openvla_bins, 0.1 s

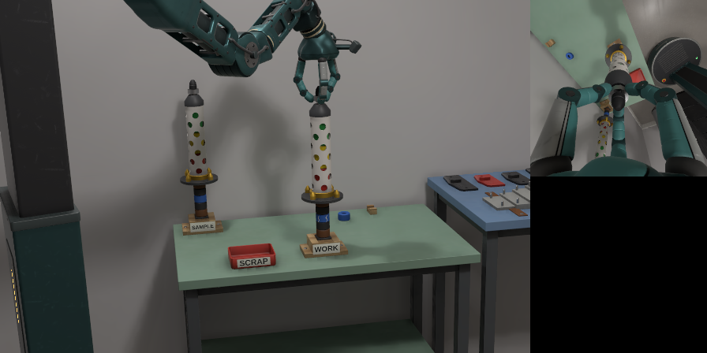R 129 -190 1927, 4 96 26, -77 19 -60, 23, tips 0 -20 151, 17 10 151, -17 10 150. Base. Camera 721, -4 -96 -26

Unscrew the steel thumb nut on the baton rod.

128 128 128 128 127 128 41 128 126 129 131 130 129 125 129 129 128 128 128
